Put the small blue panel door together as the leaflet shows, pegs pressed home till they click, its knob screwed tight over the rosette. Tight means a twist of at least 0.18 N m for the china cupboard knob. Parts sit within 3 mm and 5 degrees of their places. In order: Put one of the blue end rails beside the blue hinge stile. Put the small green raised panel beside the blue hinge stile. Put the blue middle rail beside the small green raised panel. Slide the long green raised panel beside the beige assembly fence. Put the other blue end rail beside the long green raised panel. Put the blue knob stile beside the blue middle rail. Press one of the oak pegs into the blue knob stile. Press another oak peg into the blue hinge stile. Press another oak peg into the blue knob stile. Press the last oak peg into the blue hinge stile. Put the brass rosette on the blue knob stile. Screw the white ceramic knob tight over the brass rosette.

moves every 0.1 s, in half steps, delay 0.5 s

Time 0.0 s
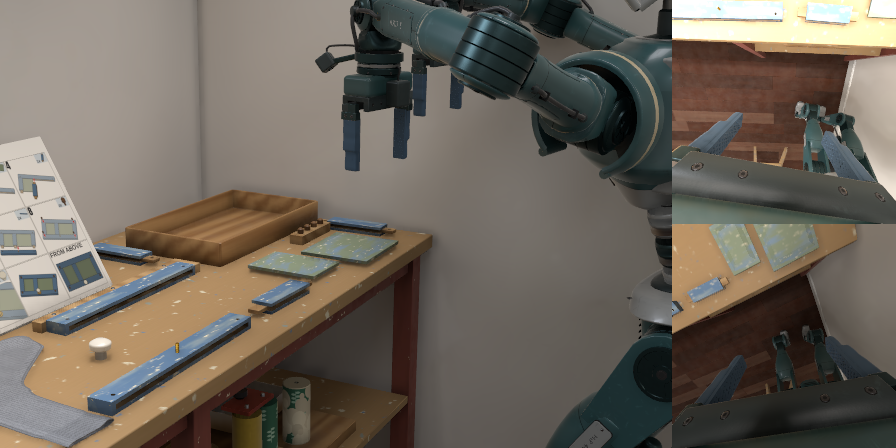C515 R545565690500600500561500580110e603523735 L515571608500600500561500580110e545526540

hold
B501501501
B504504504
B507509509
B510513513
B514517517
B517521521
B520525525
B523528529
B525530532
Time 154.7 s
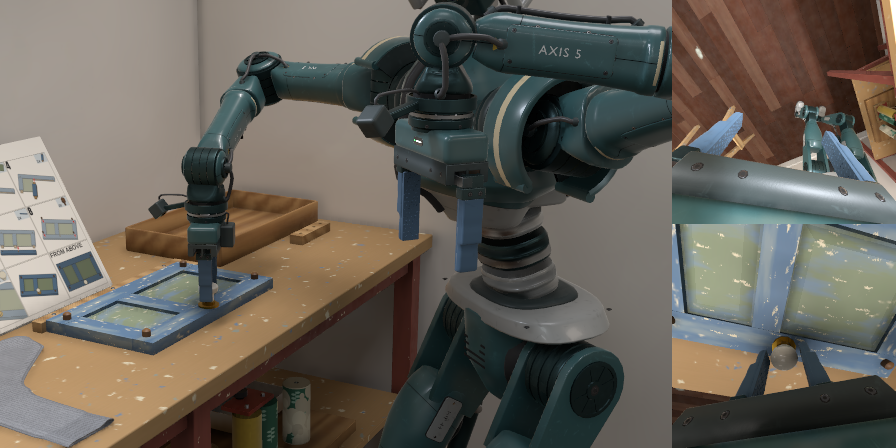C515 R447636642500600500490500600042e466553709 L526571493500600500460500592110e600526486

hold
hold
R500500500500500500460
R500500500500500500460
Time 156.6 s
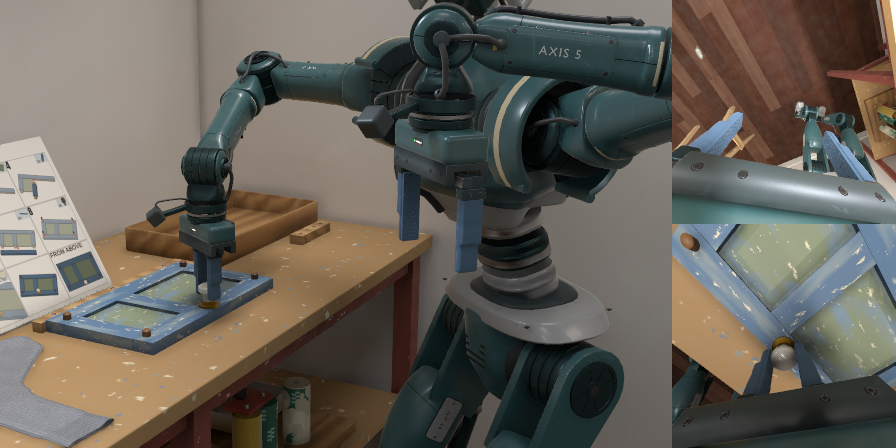C515 R447636642500600500450500586030e466553709 L526571493500600500460500592110e600527486

R500500500500608500500
R500500500501608498500
R500500500501610498500
R500500500500610500500e500502500
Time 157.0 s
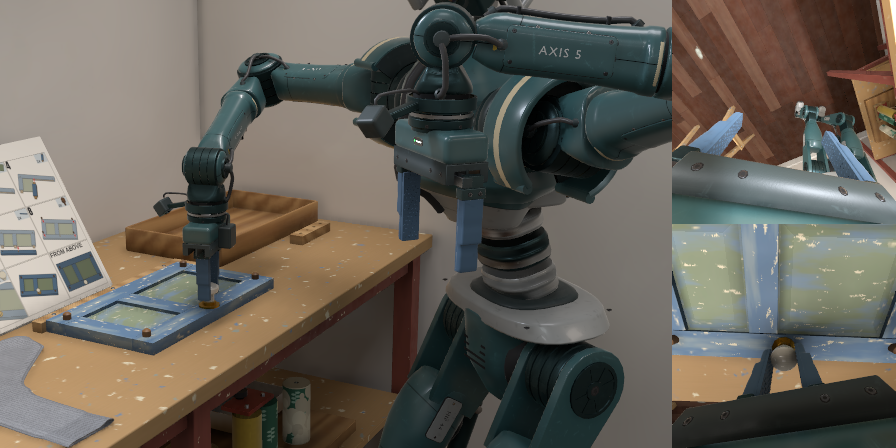C515 R447636642500600500529500596030e466554709 L526571493500600500460500592110e600527486

R500502500500610500500
R500502500500610500500
R500502500500610500500
R500502500498608499500e502502501
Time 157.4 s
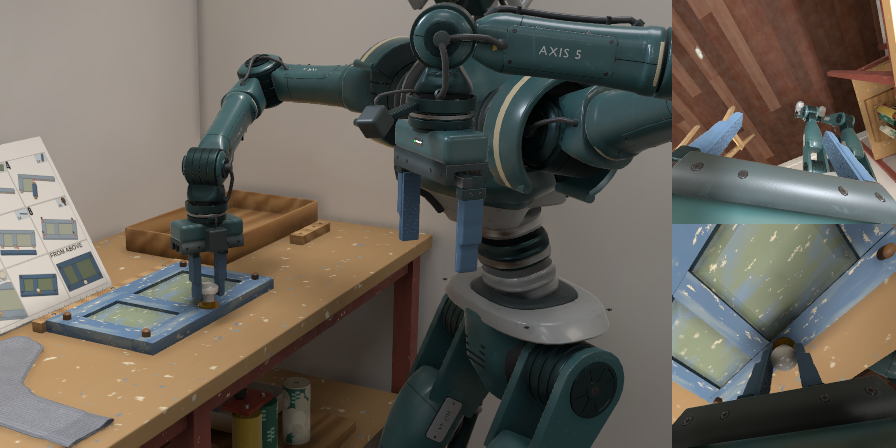C515 R447636642500600500590500545030e466555709 L526571493500600500460500592110e600527486

R500502500498608499500
R500502500500610500500
R499502502500610500500
R499502502500610500500e501498503
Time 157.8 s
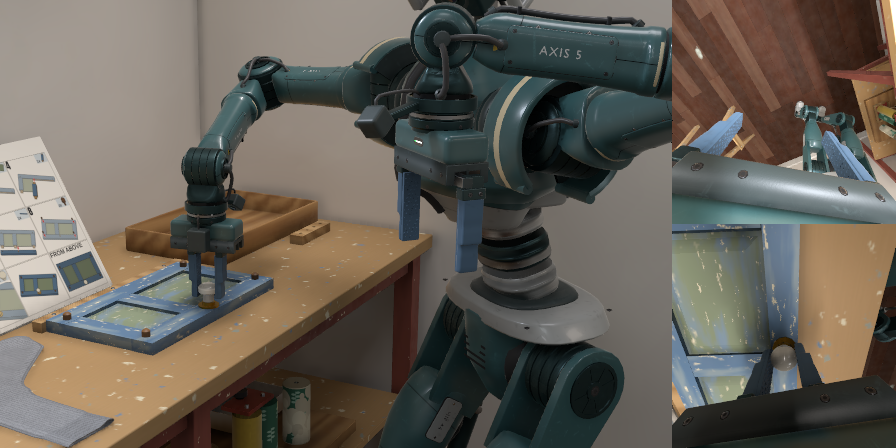C515 R447636642500600501593500464030e466556709 L526571493499600500460500592110e600527486

R499502502499610502500
R497502501499608502500
R499502502498604499500
R499502502497580501500
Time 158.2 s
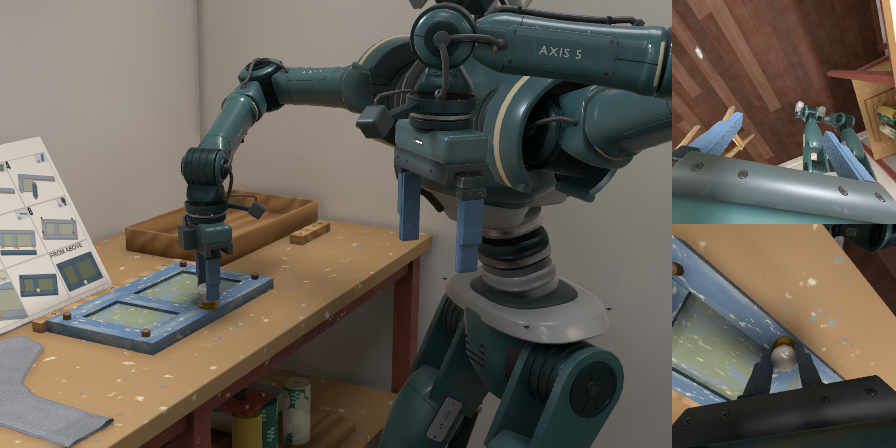C515 R448636642501600501538500408030e466557709 L526571493500600500460500592110e600526486

R500502500499552502500
R498502499499538502500
R498502499497536501500
R499502502497536501500e502498501
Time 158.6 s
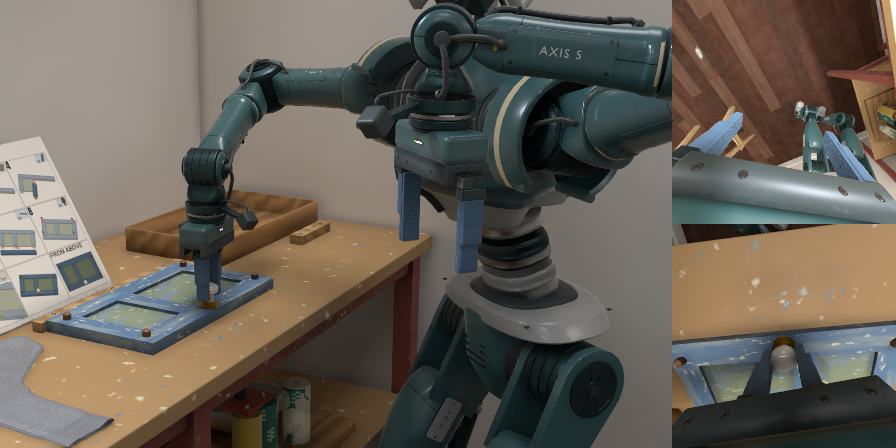C515 R448636642501600501459501409030e467557710 L526571493500600500460500592110e600527486

R499502502499540502500
R499502502500566500500
R500502500500586500500
R500502500499562502500
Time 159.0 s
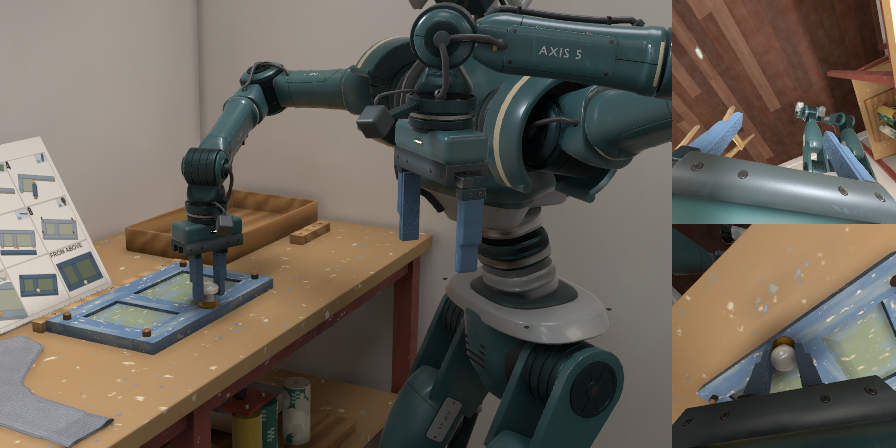C515 R448636642501600501422501437030e467558710 L526571493500600500460500592110e600527486

hold
hold
R499502502500500500500
hold
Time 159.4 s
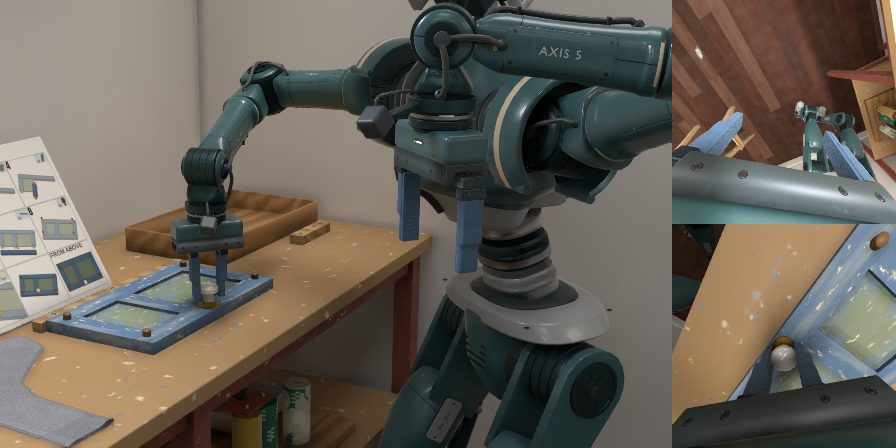C515 R448636642501600500405501469030e467558710 L526571493500600500460500592110e600527486

R499502502500492500511
R500502500499452502500e498490499
R500500500499410502500
R501498498500390500500
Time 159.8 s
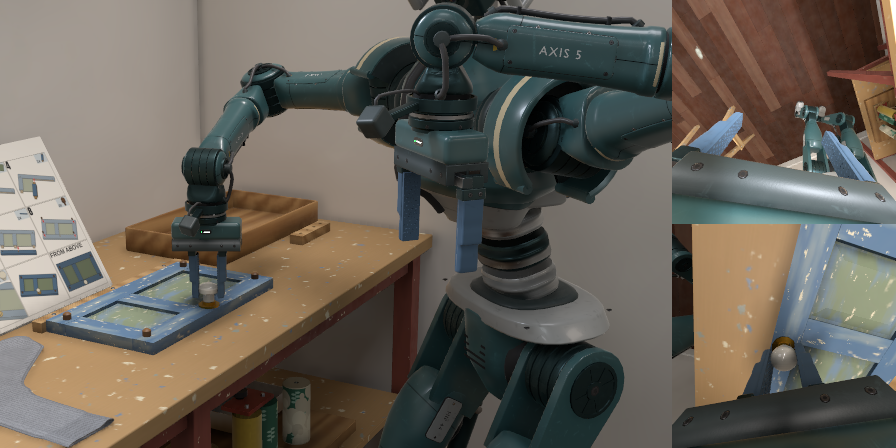C515 R448636642500600500400500497030e467559710 L526571493500600500460500592110e600527486

R500500500500386500500
R500500500500386500500
R500500500499386502500
R500500500499386502500e497490497
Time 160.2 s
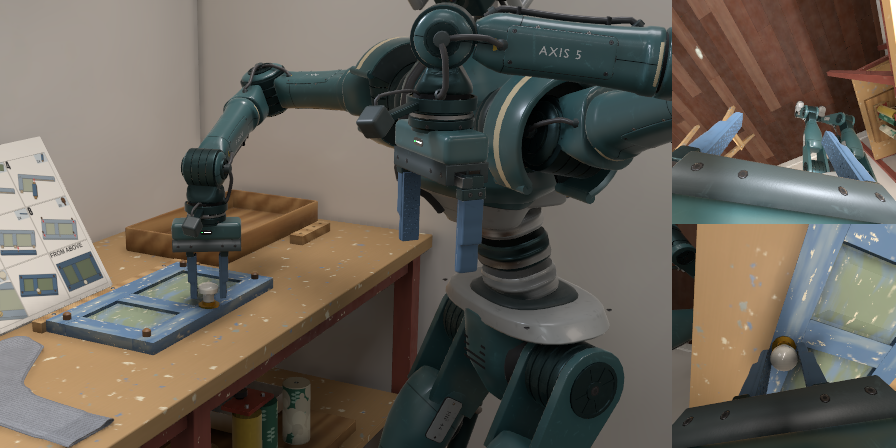C515 R448637642501600500402501483041e467558710 L526571493500600500460500592110e600527486

R500500500500388500500
R500500500500388500500
R500500500500386500500
R500500500500386500500
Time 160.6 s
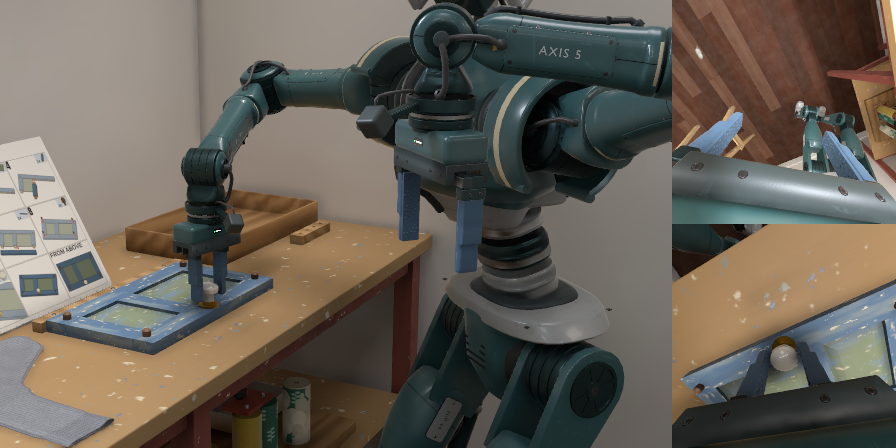C515 R448637642501600500447501415041e467558710 L526571493500600500460500592110e600527486

R500500500500388500500e497494497
R500500500500388500500
R498500499499386502500
R500500500500386500500
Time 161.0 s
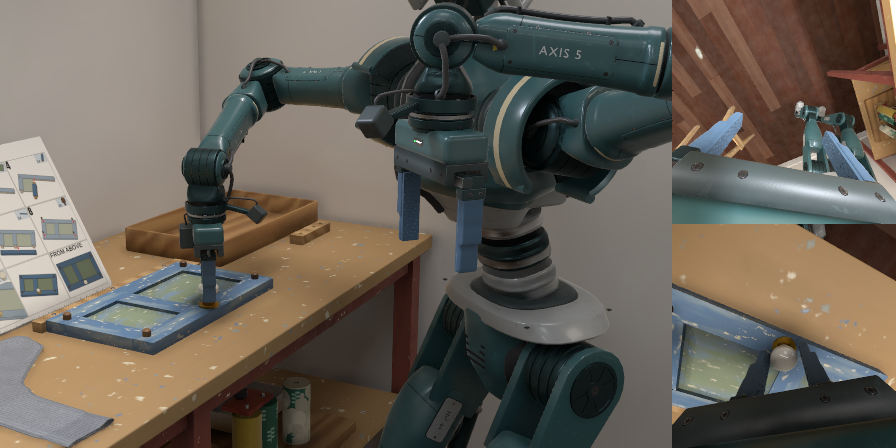C515 R448637642501600500528500404041e467556710 L526571493500600500460500592110e600527486

R500500500500388500500e498492499
R500500500500388500500
R500500500500386500500
R502500501500386500500
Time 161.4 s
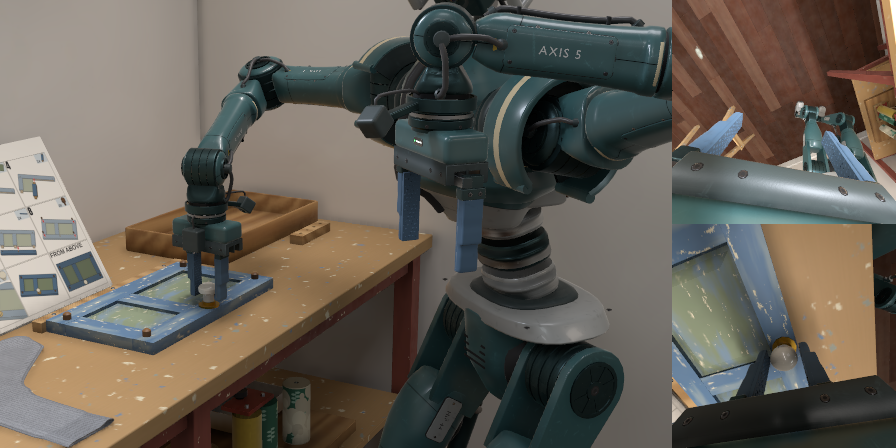C515 R448637642501600500591500458041e466556709 L526571493500600500460500592110e600527486

R500500500500396500500e498494499
R500500500500434500500
hold
hold
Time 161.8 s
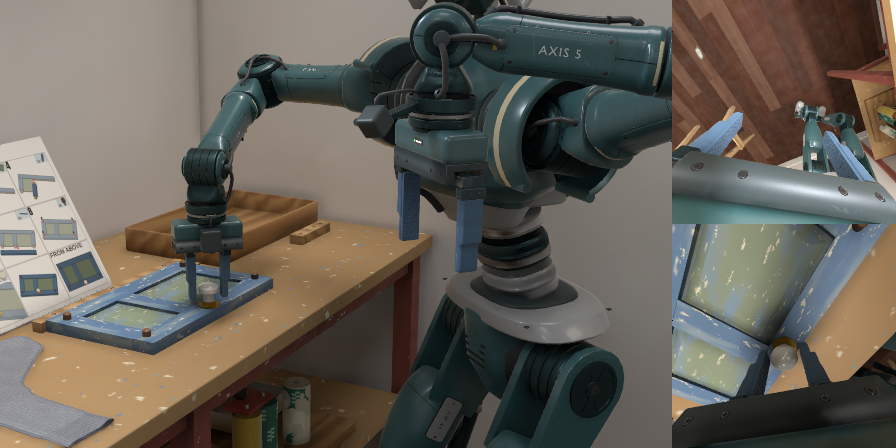C515 R447637642500600500591500541041e466555709 L526571493500600500460500592110e600526486

R500500500500500500500
hold
R500500500500500500460
hold
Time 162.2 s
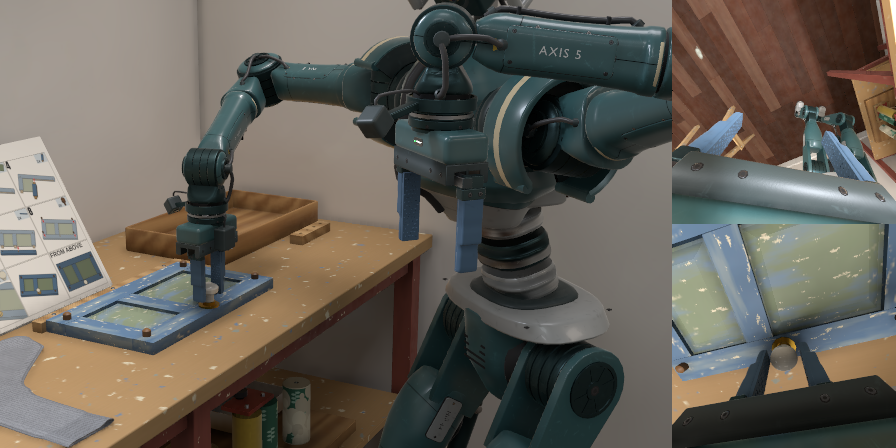C515 R448637642500600500543500590041e466554709 L526571493500600500460500592110e600527486

hold
hold
hold
hold
R500500500500542500500
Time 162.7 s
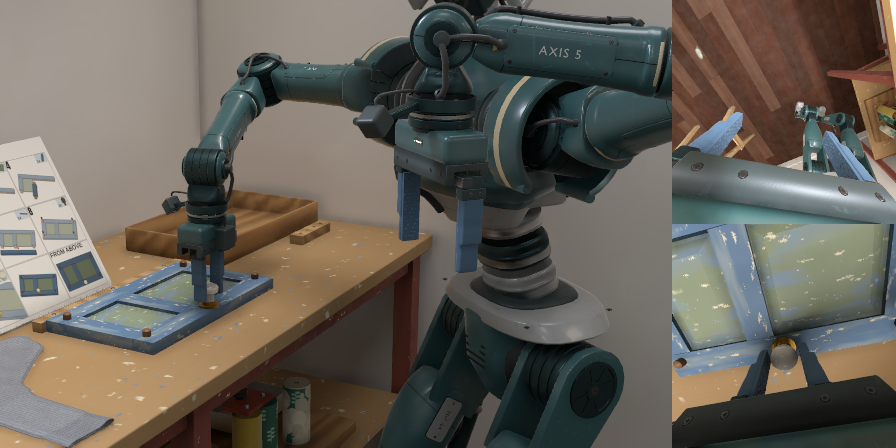C515 R448637642500600500542500591035e466554709 L526571493500600500460500592110e600527486

R498500499500584500500
R498500499500598500500
R498500499500598500500e499502497
R500500500500600500500
R500500500500600500500
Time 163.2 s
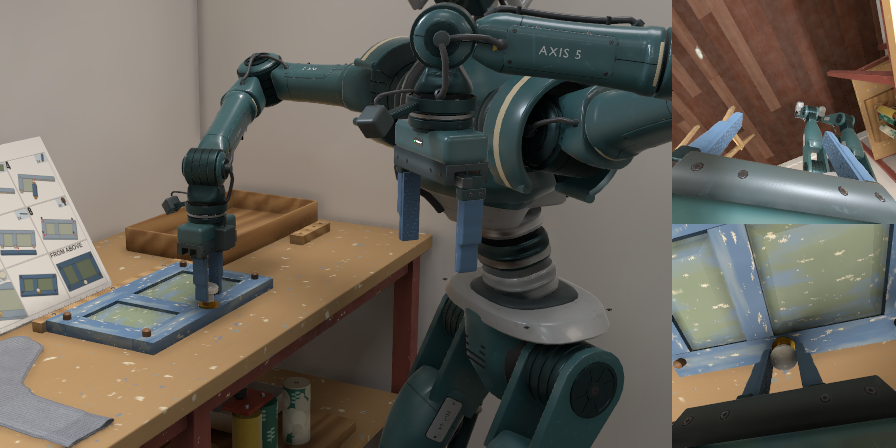C515 R448637642500600500545500589031e466554709 L526571493500600500460500592110e600527486

R498500499500600500500e498498499
R498500499500600500500
R498500499500600500500
R500500500500598500500
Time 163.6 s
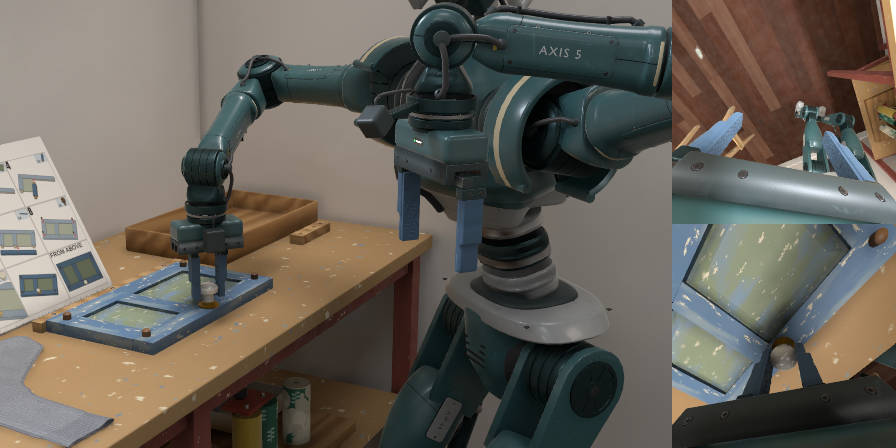C515 R447637642500600500593500536031e466555709 L526571493500600500460500592110e600527486

R500500500500598500500
R499500502500600500500
R499500502500600500500e500498500
R499502502500600500500
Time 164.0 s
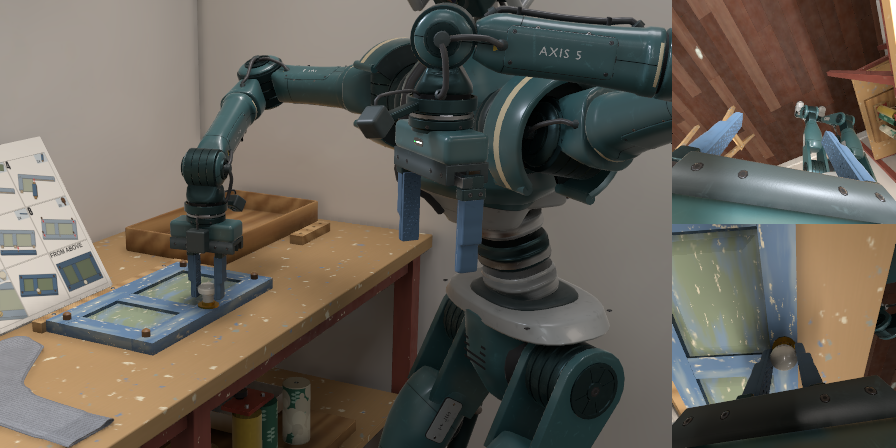C515 R447637642500600500593500463031e466555709 L526571493499600500460500592110e600527486

R500502500500600500500
R499502502500596500500
R499502502498578499500
R499502502500562500500
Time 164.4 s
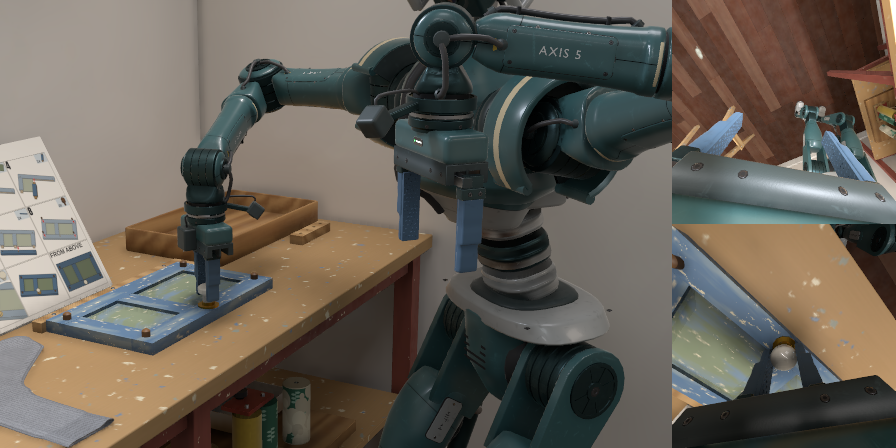C515 R447637642500600500543500410031e466557709 L526571493500600500460500592110e600527486

R500502500500554500500
R500502500500548500500
R500500500500530500500
hold
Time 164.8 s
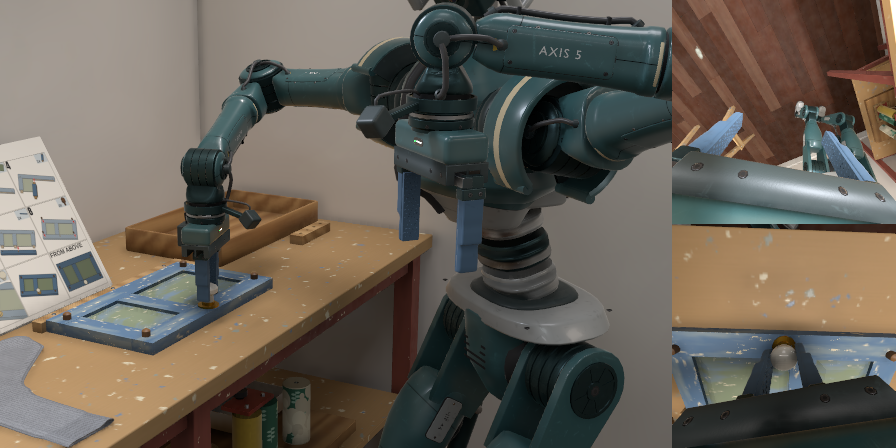C515 R447637642500600501474501404031e467557710 L526571493500600500460500592110e600527486

hold
R500500500500502500529
hold
hold
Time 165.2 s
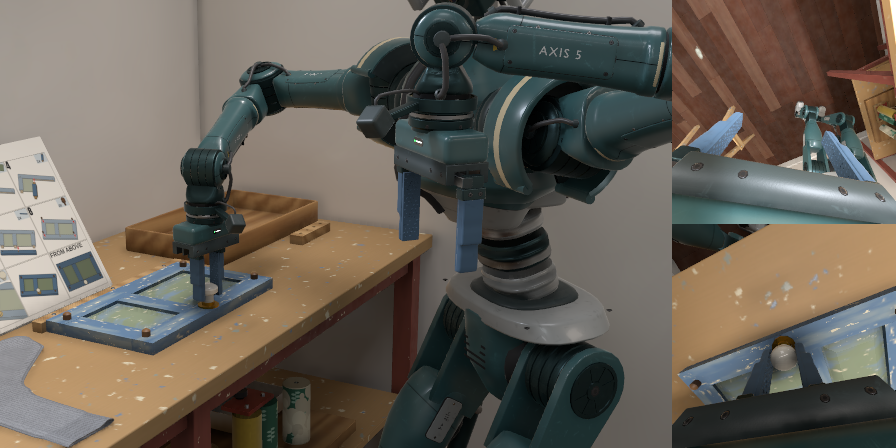C515 R447637642500600501440501420031e467558710 L526571493500600500460500592110e600527486

R500500500
hold
hold
hold
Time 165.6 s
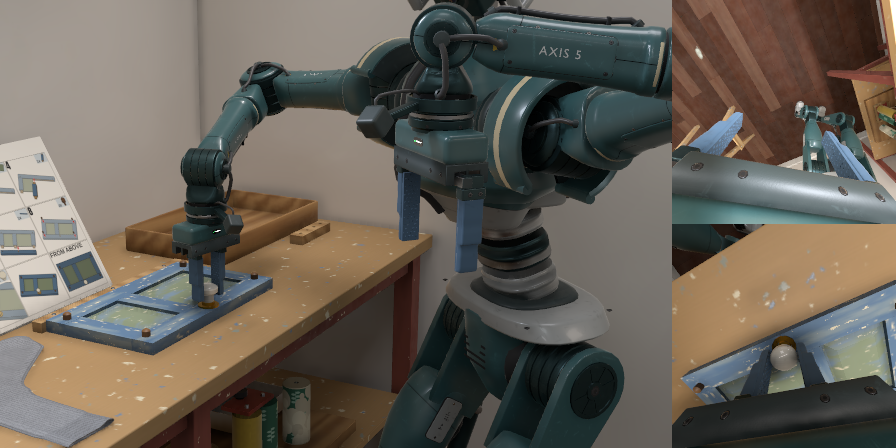C515 R447637642500600501438501421039e467558710 L526571493500600500460500592110e600527486

hold
R500498500
R500482500e502488505
R500462500e505484508
R505440498e505478508
R513424494
R527418487
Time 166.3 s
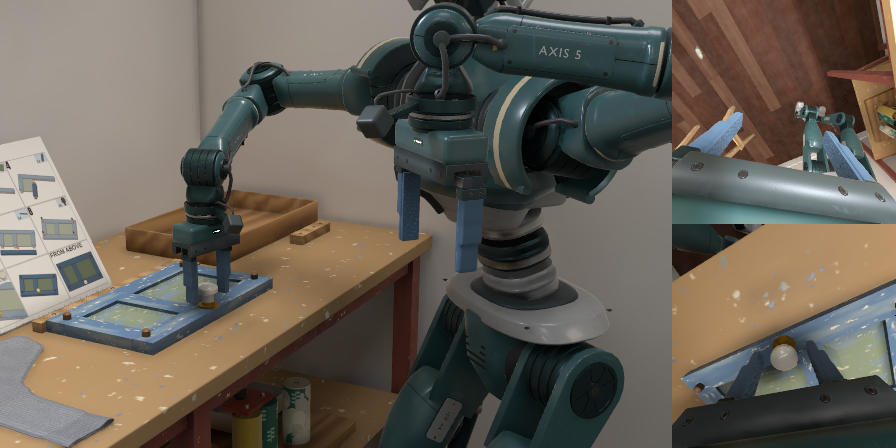C515 R447637642500600501438501421060e467558710 L526571493500600500460500592110e600527486

R537420482
R536436484
R528454487
R514476492
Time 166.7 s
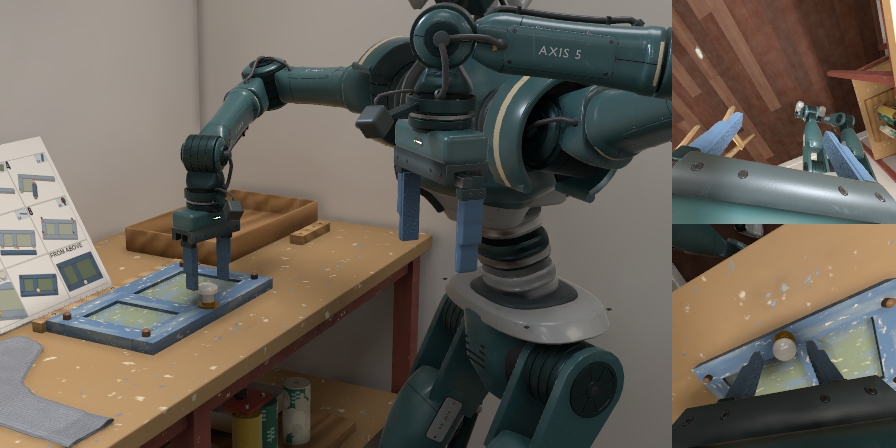C515 R448629642500600501438501421060e468555711 L526571493500600500460500592110e600527486

hold
R501500498
hold
hold
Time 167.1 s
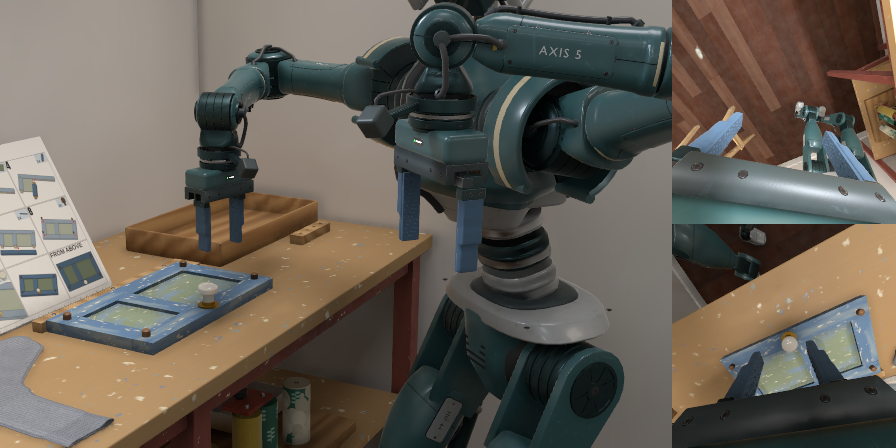C515 R454612639500600501438500421060e468551712 L526571493500600500460500592110e600527486

hold
hold
hold
hold
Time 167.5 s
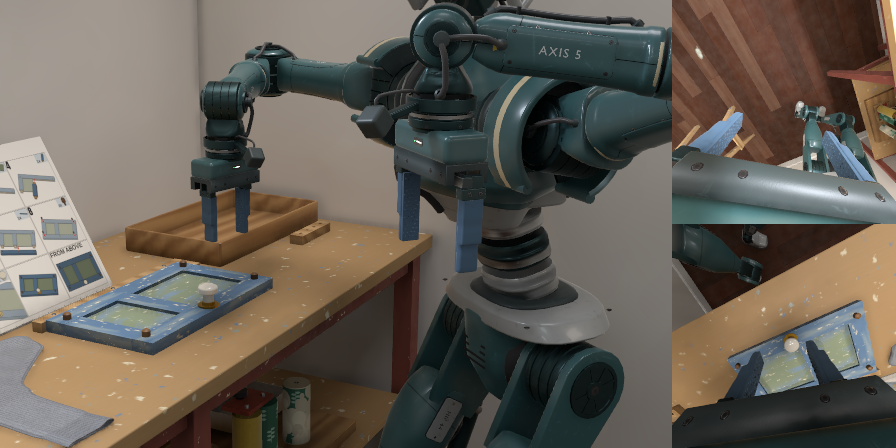C515 R456609638500600501438501421060e468550711 L526571493500600500460500592110e600527486

hold
hold
hold
hold
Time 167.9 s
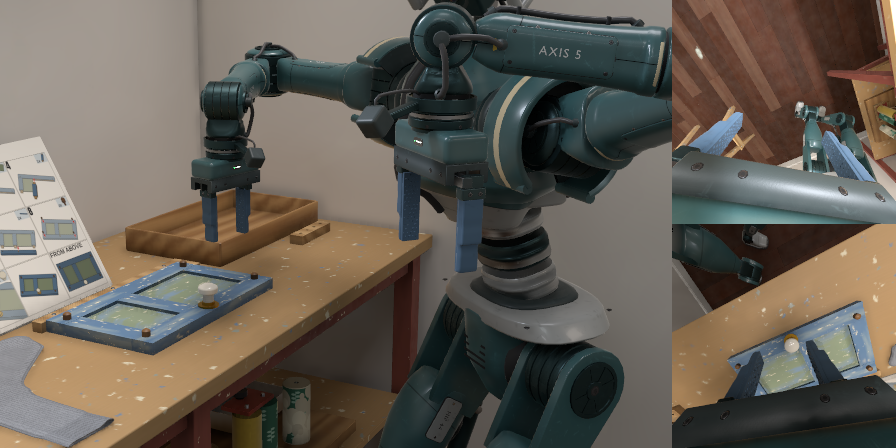C515 R456609638500600501438501421060e468550711 L526571493500600500460500592110e600527486

hold
hold
hold
hold
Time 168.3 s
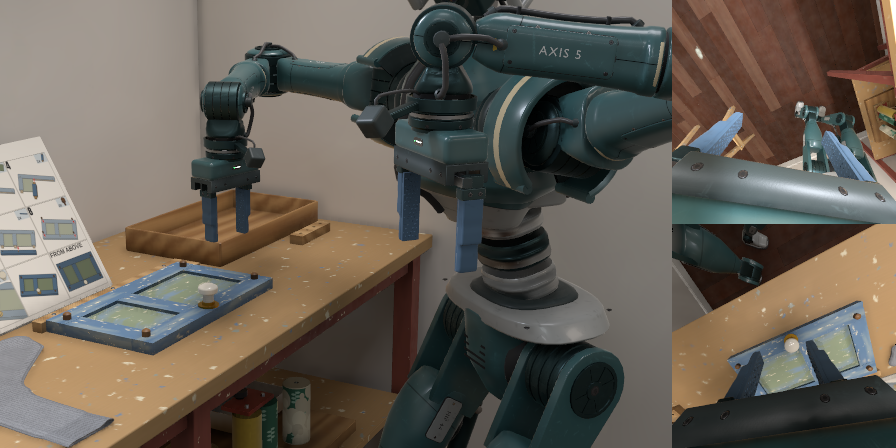C515 R456609638500600501438501421060e468550711 L526571493500600500460500592110e600527486

done
